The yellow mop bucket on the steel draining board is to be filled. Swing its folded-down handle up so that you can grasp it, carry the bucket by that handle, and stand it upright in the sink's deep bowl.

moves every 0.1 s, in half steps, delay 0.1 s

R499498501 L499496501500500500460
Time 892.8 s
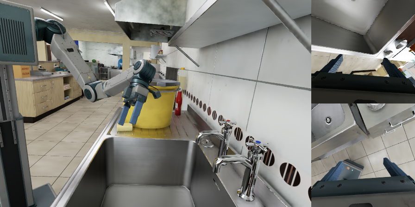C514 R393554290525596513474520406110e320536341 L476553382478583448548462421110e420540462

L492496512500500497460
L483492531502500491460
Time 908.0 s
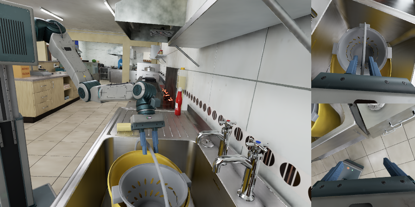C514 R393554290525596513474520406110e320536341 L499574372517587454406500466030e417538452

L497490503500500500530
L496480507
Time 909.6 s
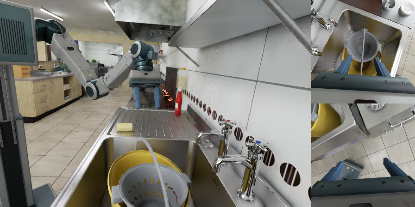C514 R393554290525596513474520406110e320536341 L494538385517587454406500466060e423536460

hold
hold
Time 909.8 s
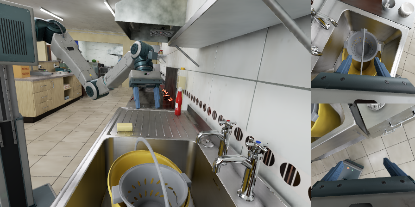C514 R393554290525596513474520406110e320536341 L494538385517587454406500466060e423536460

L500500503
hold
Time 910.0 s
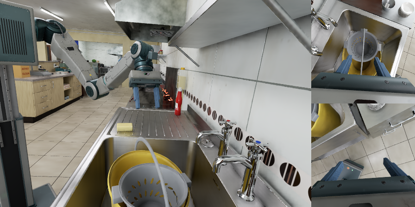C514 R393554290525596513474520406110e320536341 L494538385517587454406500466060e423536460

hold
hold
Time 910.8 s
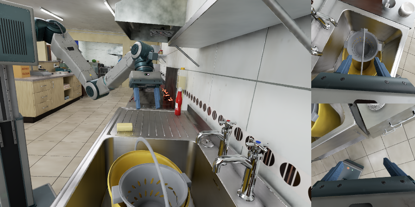C514 R393554290525596513474520406110e320536341 L494538385517587454406500466060e423536460

hold
hold
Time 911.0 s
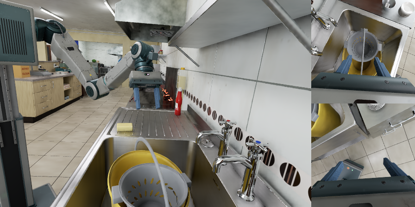C514 R393554290525596513474520406110e320536341 L494538385517587454406500466060e423536460

hold
hold
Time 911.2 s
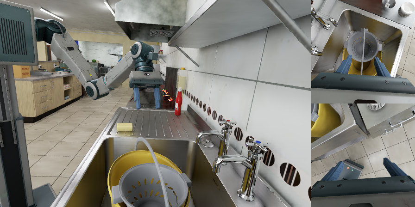C514 R393554290525596513474520406110e320536341 L494538385517587454406500466060e423536460

hold
hold
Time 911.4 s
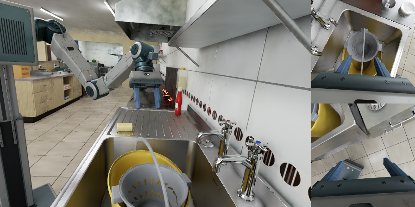C514 R393554290525596513474520406110e320536341 L494538385517587454406500466060e423536460

hold
hold
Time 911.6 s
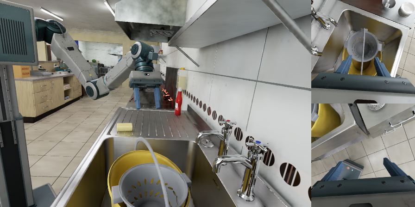C514 R393554290525596513474520406110e320536341 L494538385517587454406500466060e423536460

done
